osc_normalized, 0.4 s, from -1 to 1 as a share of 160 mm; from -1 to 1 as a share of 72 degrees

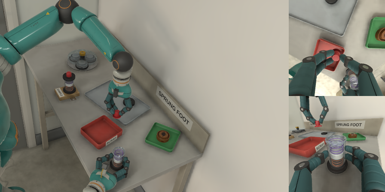R 517 -17 36, 54 83 -14, 84 -54 0, 39, tips 0 -29 145, 12 27 146, -12 27 146. L 530 159 116, 0 1 -100, 83 -55 -1, 13, tips 0 15 145, 12 -14 147, -12 -15 146. Base. Camera 380 -722 942, 21 74 -63, 98 -17 13

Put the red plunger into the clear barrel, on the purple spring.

[0.000, 0.000, 0.000, 0.000, 0.000, 0.000, 0.62, 0.000, 0.000, 0.000, 0.000, 0.000, 0.000, 0.000, 0.000, 0.000, -0.033, -0.582, 0.055, 0.001, 0.000, 0.004, 1.00, 0.000, 0.000, 0.000, 0.000, 0.000, 0.000, 0.000, 0.000, 0.000, 0.000, 0.000, 0.000]
